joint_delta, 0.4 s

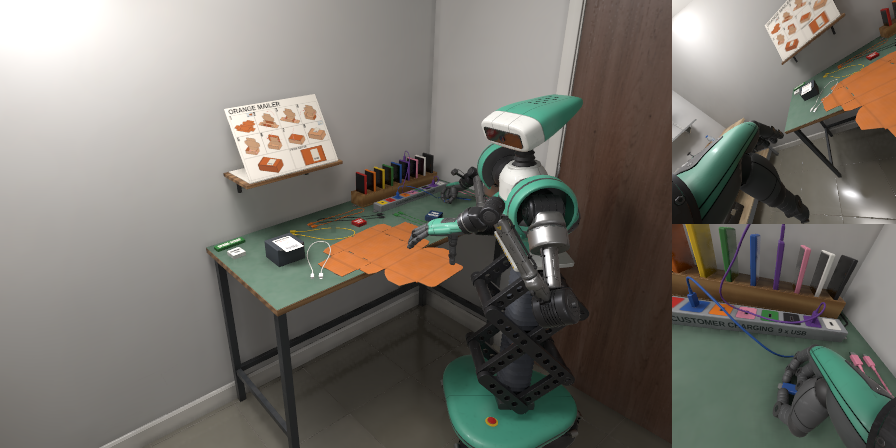R joints 10 10 91 106 28 -86 -8, 169 -674 848, 39 14 -91, 34 -94 0, 2, tips 18 36 106, 19 59 108, 7 45 63, -10 43 56, -22 42 51. L joints 6 49 46 132 86 -95 -6, 369 342 1124, 24 -13 -96, -84 46 -27, 96, tips 15 12 123, 21 -106 124, 4 -106 125, -13 -107 122, -28 -104 102. Torso joints 268. Base. Camera 552 1536 1763, 7 -91 -42, -100 -5 -4

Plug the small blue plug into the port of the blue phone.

R500500500501501499500498t501509496i501491495m500500500r500500499l500500500 L500501499500500500500500 B500500500
